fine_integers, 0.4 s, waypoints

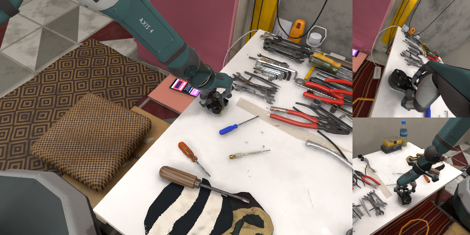R 648 -291 423, 2 -1 -100, 88 -47 2, 12, tips 17 28 106, 17 66 108, 7 44 75. Camera 80 -556 1086, 53 37 -76, 58 -82 0
64813,-29125,42344,26767,16168,152,1209,1742,2774,10605,1748,6576,10771,658,4390,7455

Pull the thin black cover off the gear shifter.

64818,-29141,42287,26766,16158,141,169,1746,3519,10330,1876,5630,10430,658,4390,7155
